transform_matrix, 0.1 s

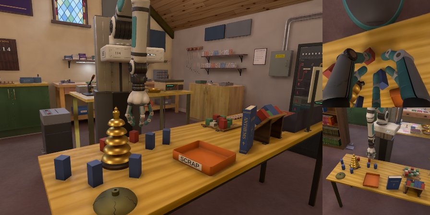R 340 2 811, -1 1 -100, 84 54 0, 47, tips 0 -32 146, 30 -10 146, 18 26 147, -18 25 147, -30 -9 146. Camera 1189 -280 1055, -89 41 -19, 42 91 2
matrix: -0.541 0.841 -0.006 0.340 0.841 0.541 0.010 0.002 0.012 0.000 -1.000 0.811; gripper: 0.047; thumb: 0.000 -0.032 0.146; index: 0.030 -0.010 0.146; middle: 0.018 0.026 0.147; ring: -0.018 0.025 0.147; little: -0.030 -0.009 0.146

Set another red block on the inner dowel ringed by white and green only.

matrix: -0.556 0.831 -0.001 0.344 0.831 0.556 0.003 -0.019 0.003 0.000 -1.000 0.800; index: 0.030 -0.009 0.146; middle: 0.018 0.026 0.146; ring: -0.018 0.025 0.146
